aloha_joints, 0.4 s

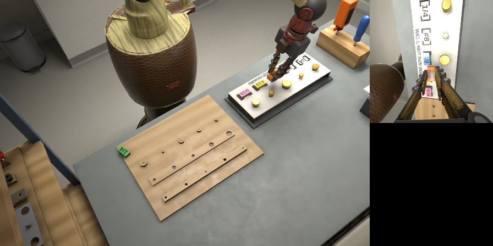R joints -35 21 26 92 0 52 117, 463 301 113, -16 -11 -98, 98 12 -18, 21. Torso joints 261. Base. Camera 1026 -256 891, -55 19 -81, 45 89 -9
[-0.605, 0.366, 0.455, 1.603, 0.003, 0.910, 2.046, 0.16, 0.261, 0.000, 0.000, 0.000]

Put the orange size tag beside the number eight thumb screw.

[-0.734, 0.468, 0.424, 1.490, 0.051, 0.975, 2.162, 0.00, 0.261, 0.000, 0.000, 0.000]
